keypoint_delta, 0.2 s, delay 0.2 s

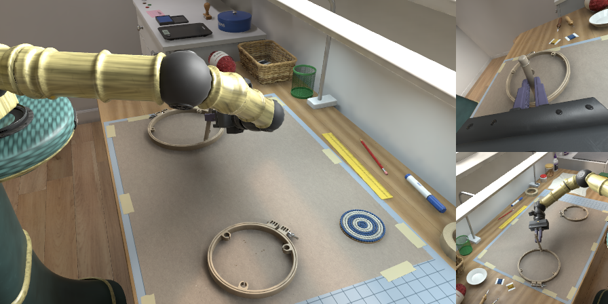R -47 552 955, -65 39 65, 75 22 62, 11. Camera 1394, 0 58 82, 100 0 0

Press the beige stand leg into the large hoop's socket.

R499504500508503507492498493
